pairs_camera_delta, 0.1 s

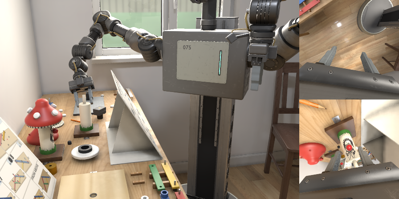R -301 16 1280, 24 88 -41, 97 -23 8, 52. L 321 -49 831, 1 95 30, 46 -27 85, 72. Camera 518, -1 -95 -30

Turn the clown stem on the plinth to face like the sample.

R: position x=-4 y=-26 z=-19 rotation rx=+8.7 ry=-11.5 rz=+7.1 grip=+14 | L: position x=+0 y=+0 z=+0
